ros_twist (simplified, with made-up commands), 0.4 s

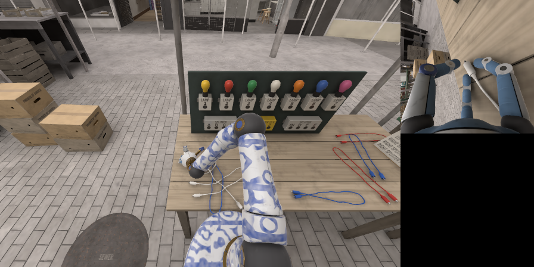R 580 240 21, 77 29 -56, -54 -18 -83, 31, tips 0 -24 146, 21 10 146, -21 11 147. Base. Head 0 46. Camera 21 151 775, 70 0 -72, 0 -100 0

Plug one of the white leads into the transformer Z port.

twist: {linear: {x: 0.000, y: 0.001, z: 0.006}, angular: {x: 0.00, y: 0.00, z: 0.00}}
gripper: {position: 0.037}
thumb: {thumb_x: 0.000, thumb_y: -0.003, thumb_z: 0.000}
index: {index_x: 0.000, index_y: 0.004, index_z: 0.001}
middle: {middle_x: 0.000, middle_y: 0.004, middle_z: -0.001}
cmd_vel: {linear: {x: 0.000, y: 0.000}, angular: {z: 0.000}}
head: {pan: 0.00, tilt: 0.00}
